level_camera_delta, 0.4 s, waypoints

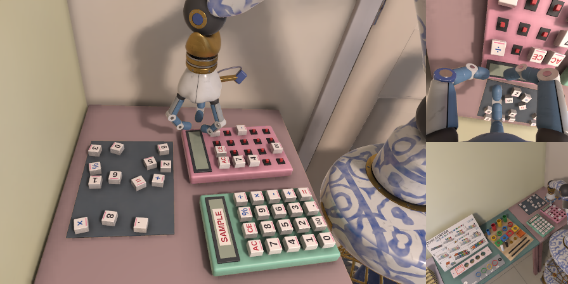R 13 448 544, 2 100 0, -13 0 -99, 26, tips 0 -22 134, 18 10 133, -18 10 132. Base. Camera 505, 7 67 74, 99 -11 0

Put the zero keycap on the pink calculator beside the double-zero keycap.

R350514460500461501505t500498499i502501500m498501500 B500500500
